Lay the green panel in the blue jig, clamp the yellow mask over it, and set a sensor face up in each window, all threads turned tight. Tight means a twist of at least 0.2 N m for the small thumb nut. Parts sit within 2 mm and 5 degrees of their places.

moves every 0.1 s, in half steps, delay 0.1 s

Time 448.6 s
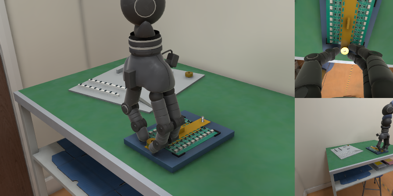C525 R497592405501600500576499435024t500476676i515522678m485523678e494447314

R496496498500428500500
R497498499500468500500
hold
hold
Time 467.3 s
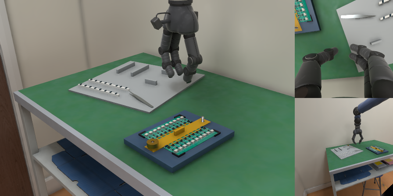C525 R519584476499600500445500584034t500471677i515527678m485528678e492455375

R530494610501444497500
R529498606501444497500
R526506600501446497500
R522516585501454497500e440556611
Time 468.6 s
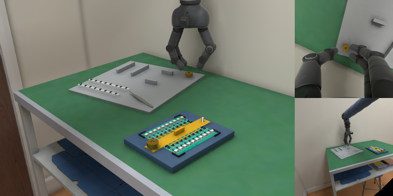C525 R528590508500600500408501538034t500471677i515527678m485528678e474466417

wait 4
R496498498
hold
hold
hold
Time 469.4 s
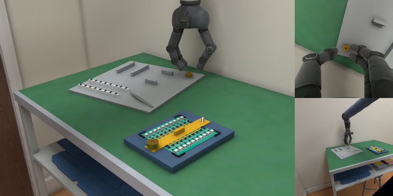C525 R528591508500600500408501538034t500471677i515527678m485528678e474466417

R496498498
R495502496
R494506497
R495508499
R497508499
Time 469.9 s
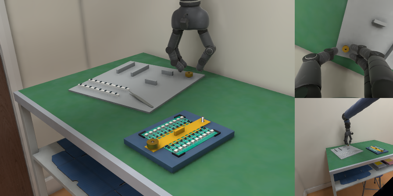C525 R527592508500600500408501538034t500471677i515527678m485528678e474467416

R497508499
R497508499e496530509
R497508499e496534509
R497508499e496532509
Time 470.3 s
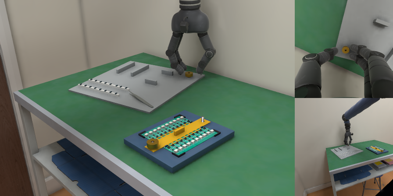C525 R527594508500600500408501538034t500471677i515527678m485528678e474469417

R497506499e494522513
R495510499
R497506499
R496512498
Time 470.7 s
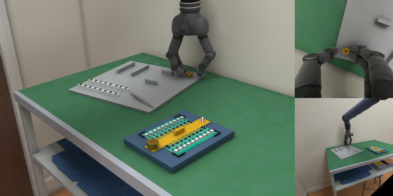C525 R527596508500600500408500538034t500471677i515527678m485528678e475472416

R497498499
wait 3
Ri500501501
hold
Rt500502500i500500501m500500501
R497498499500500500500t500506499i500495500m500496500
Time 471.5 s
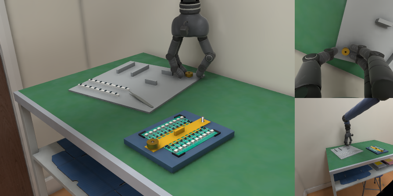C525 R527597507500600500408500538033t500471677i515527678m485527678e474473416

R497496499t500506500m500495500
Rt500505500i500494500m500495500
Rt500505500i500495500m500495500
Rt500505500i500495500m500495500
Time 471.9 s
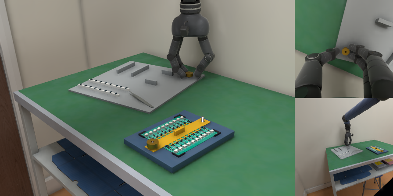C525 R527597507500600500408500538022t500478677i515522678m485523678e475473416

Rt500505500i500495500m500495500
Rt500505500i500495500m500495500
Rt500500499i500495500m500500499
Rt500502499i500499499m500498499
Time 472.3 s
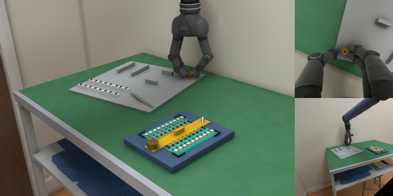C525 R527596508500600500408500538014t500481677i515516679m485519679e475472416

Rt500505498i500497499m500496499
Rt500509497i500496498m500494498
Rt500507498m500495499
hold
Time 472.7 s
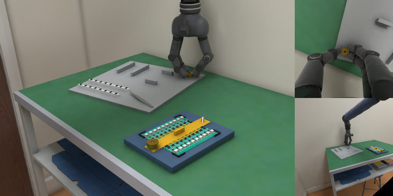C525 R527597507500600500408500538013t500482676i515516678m485519678e475472416

hold
Rm500495498
hold
hold
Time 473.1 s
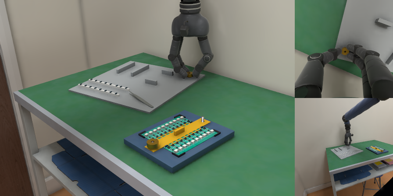C525 R527597508500600500408500538013t500482677i515516678m485519678e475472416

R497472499
R497448495500496500500
R498432476500474500500
R496438454500446500500
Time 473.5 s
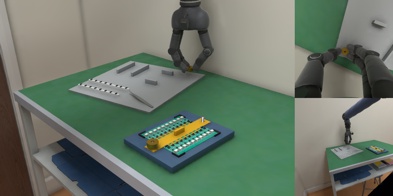C525 R527590507500600500407500535013t500482677i515516678m485519678e475469415

R497458435500424500500m500494498
R494480422498414501500t500507497i500495498e532460432
R495494417499410503500t500508497i500494498m500493498
R496496419499408503500
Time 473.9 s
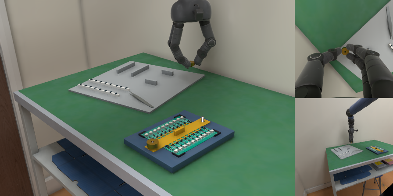C525 R527583493501600500402501481012t500483677i515516678m485518678e482455401

R495498417498408501500
R494496418498408501500
R495496417498408501500
R495496417499408503500e505452453
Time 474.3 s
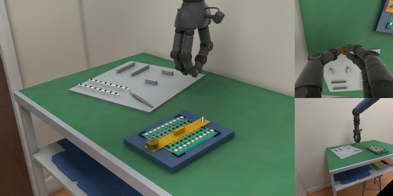C525 R527583474501600500441500419012t500483677i515516678m485518678e487442383

R497498416499410503500e502452455
R497496416500410500500e499452459
R495496417500408500500e497454463
R494494418500408500500e497458463
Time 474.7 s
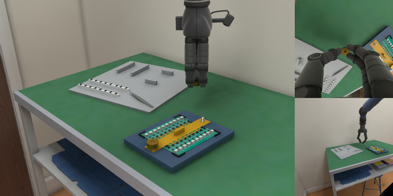C525 R526583456501600500504500400012t500483677i515516678m485518678e486430373

R495496417498408501500e504476451
R495498417498408501500e512494437
R496502419498410501500e517506430
R495508424499414503500e516512433
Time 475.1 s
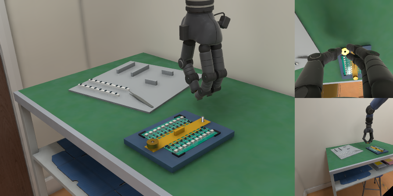C525 R526583439500600500564500423012t500483677i515516678m485518678e488425360

R495518445500434500500e518528448
R496526470500460500500e519540468
R498520489498482501500e514534487
R498506497
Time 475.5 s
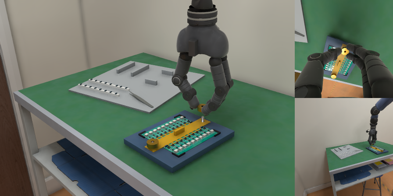C525 R526588430500600500586500449012t500483677i515516678m485518678e491430352

hold
hold
hold
hold
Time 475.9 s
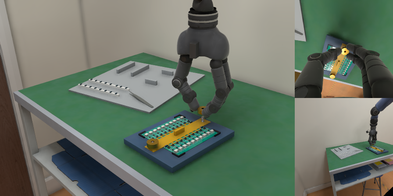C525 R526588430500600500586500449012t500483677i515516678m485518678e491430351

hold
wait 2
R498496504
hold
hold
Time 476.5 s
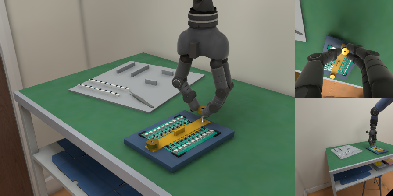C525 R526588431500600500586500449012t500483677i515516678m485518678e491430352

hold
R498498501
R499502503e507520496
R498504504e511530491
R498506501e512532488
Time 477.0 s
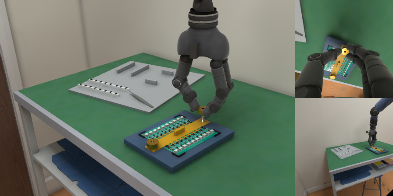C525 R526589431499600500586500449012t500483677i515516678m485518678e491431352

R498506501e510530489
R497508502e509530492
R497506502e509530492
R497496499e500502504
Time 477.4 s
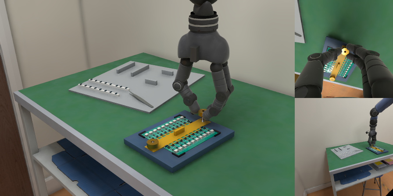C525 R526590431500600500586500449012t500483676i515516678m485518678e493437348

hold
hold
hold
hold
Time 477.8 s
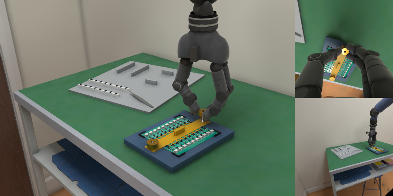C525 R526590431500600500586500449012t500483676i515516678m485518678e493435349

hold
R497492502e502510496
R497488502e504512491
Re505514493
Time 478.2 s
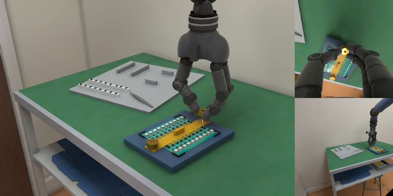C525 R526590431500600500586500449012t500483676i515516678m485518678e493436349

hold
hold
hold
hold
hold
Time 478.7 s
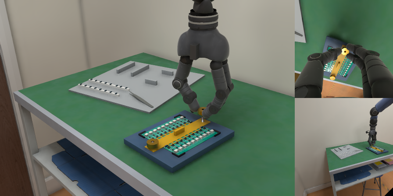C525 R526589431500600500586500449012t500483676i515516678m485518678e493437347

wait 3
R497498499
R496500498e505518493
R498504497e508528486
R498506497e509532488
R497508499e508530490
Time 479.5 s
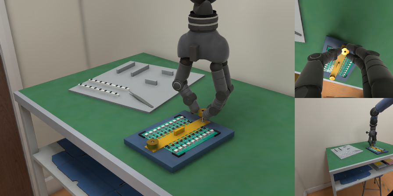C525 R526590431500600500586500449012t500483676i515516678m485518678e494439346

R497508502e508528493
R498506501e508530493
R498506501e507530489
R498504501e506528494
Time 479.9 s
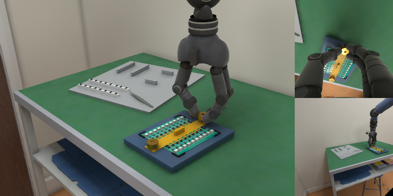C525 R526592431499600500586500449012t500483677i515516678m485518678e495444344

R497496499e500502504
hold
R498496501
hold
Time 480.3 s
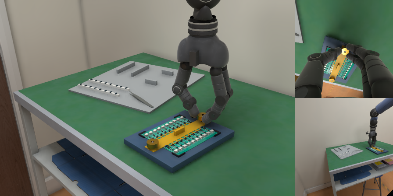C525 R526592431500600500586500449012t500483676i515516678m485518678e496445343

hold
hold
R500496500502542499500
R501496502501584497500
R501498502500604500500
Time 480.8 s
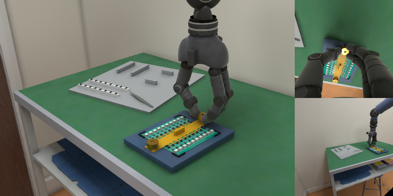C525 R526592431500600501574501433012t500482677i515515678m485518678e496446342

R501496502500606500500
R500496500500606500500e506538487
R500496500499606498500
R498498501499606498500
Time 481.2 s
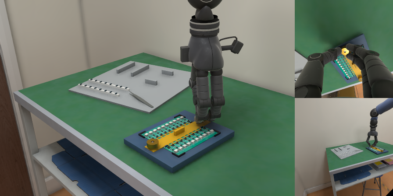C525 R527592431500600501508501400012t500482677i515515678m485518678e497454338

R499496498500606500500
R496496498500606500500e504536484
R496498498500604500500
R497498499500602500500
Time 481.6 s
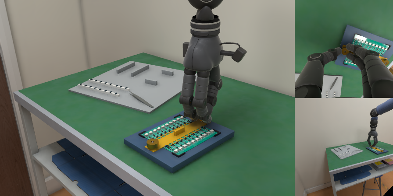C525 R527592430500600501436501423012t500482677i515515678m485518678e498461334

R495496499500602500500e502534492
R495498499499602498500
R495496499500602500500
R494496501500602500500e501528495
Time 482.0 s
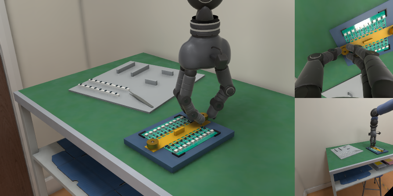C525 R527592430501600500401501486012t500482677i515515678m485518678e499467331

R494496501500602500500
R494498501500602500500
R492498502500600500500
R492496502500600500500
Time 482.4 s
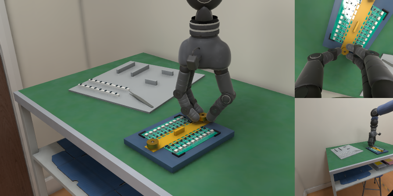C525 R527592429501600500417501556012t500482677i515515678m485518678e499473329

R492498502500602500500
R493496504502602499500e501516502
R493496504502602499500
R494496506500600500500
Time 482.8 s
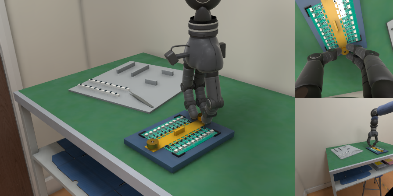C525 R526592429501600500476500597012t500482677i515515678m485517678e499478328

R494498506500602500500
R494496506500602500500e498524501
R494496506502602499500e499520498
R495496507502600499500e500520504
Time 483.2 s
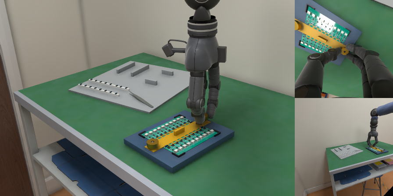C525 R526592429500600500548500588012t500482677i515515678m485517678e498482328

R497496506500602500500
R497496506500602500500
R497496506502580499500
R496496505502540499500
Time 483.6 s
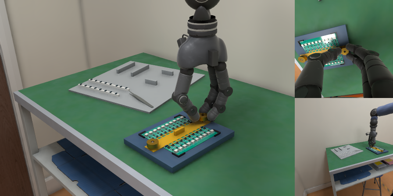C525 R526592430500600499594500535012t500482677i515515678m485517678e498486328

hold
hold
Rt500506498i500497499m500495498e502490508
R498496504t500502499i500499499m500498499e502482508
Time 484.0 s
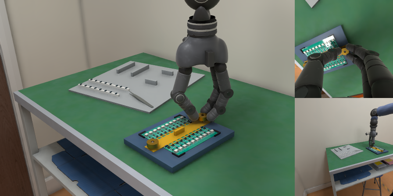C525 R526592430500600500597500525012t500482677i515515678m485518678e498488327

R498496504500496500500t500499500i500501500m500501500e501478506
R498496504500486500500t500498500i500502500m500502500e501478506
R498496501500454500500t500497500i500503500m500503500
R497496499500420500500t500496500i500504500m500504500
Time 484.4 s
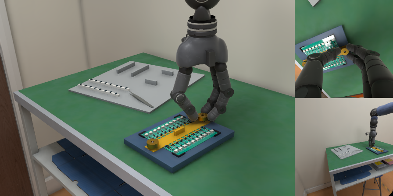C525 R526592430500600500592500538017t500479677i515517678m485520678e499482328

R498496497500404500500t500496500i500505500m500505500e500480500
R500498496500400500500i500504500m500503500
R501496497500400500500t500499500m500500499
R501498497500400500500e504480507
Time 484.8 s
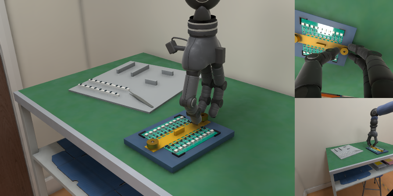C525 R526592429500600500553500585025t500476677i515521678m485524678e499479328

R500496500500400500500i500501500m500499500
R499496498499402498500
R500496500499402498500e501478506
R503496501500400500500
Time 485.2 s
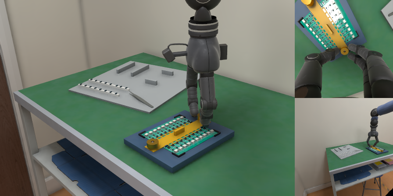C525 R527592429501600500484500599025t500476677i515522678m485523678e499474329

R500496500498398501500
R500496500500396500500e499478514
R499496503500396500500
R499496503500396500500
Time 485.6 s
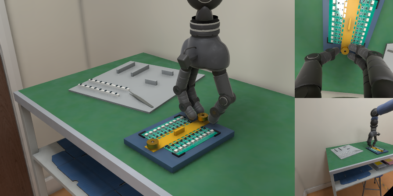C525 R527592429501600500422500562025t500476677i515523678m485523678e499469330

R498498504500396500500e498476517
R498496504500396500500
R498496504500402500500e499488510
R499496503500408500500
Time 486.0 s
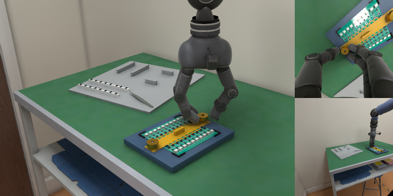C525 R527592430500600501400500492025t500476677i515523678m485523678e498462333

R497498502500410500500
R496494505500404500500
R495496503500400500500
R495496503500398500500e497472518
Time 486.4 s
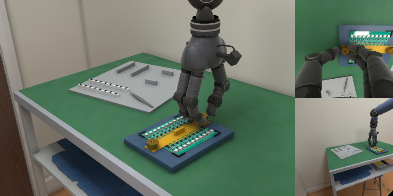C525 R527592431500600501434500425025t500476677i515523678m485523678e498458336

R496496500500398500500
R496496500500396500500
R494496501500396500500e494470522
R494496501500396500500
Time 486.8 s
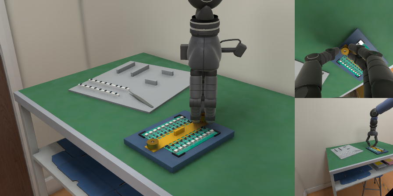C525 R526592431500600500503500400025t500476677i515523678m485523678e497450340

R496496500500396500500
R495498499500392500500e492466526
R496496498500392500500
R495494496500394500500
